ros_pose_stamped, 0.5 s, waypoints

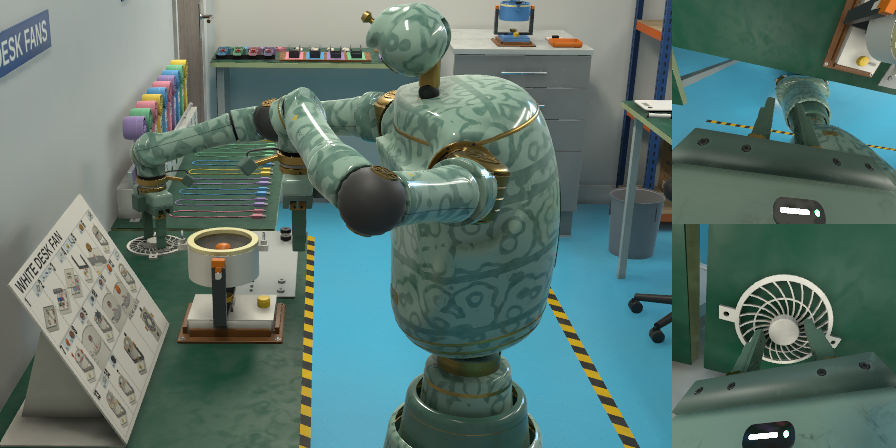R 611 -480 13, 0 1 -100, -44 90 1, 55. L 367 184 242, -1 -1 -100, -18 -98 1, 26. Base. Camera 577 1683 807, -17 -93 -33, -98 17 1
right_pose: {position: {x: 0.6111, y: -0.4800, z: 0.0125}, orientation: {x: -0.224, y: 0.975, z: 0.003, w: 0.002}}
right_gripper: {position: 0.0547}
left_pose: {position: {x: 0.3670, y: 0.1836, z: 0.2418}, orientation: {x: 0.996, y: -0.091, z: -0.004, w: 0.003}}
left_gripper: {position: 0.0261}
base: {forward: 0.0000, left: 0.0000, turn_left: 0.000}

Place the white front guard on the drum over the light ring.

right_pose: {position: {x: 0.6109, y: -0.4795, z: 0.0119}, orientation: {x: -0.224, y: 0.975, z: 0.003, w: 0.002}}
right_gripper: {position: 0.0000}
left_pose: {position: {x: 0.3670, y: 0.1838, z: 0.2418}, orientation: {x: 0.996, y: -0.091, z: -0.004, w: 0.003}}
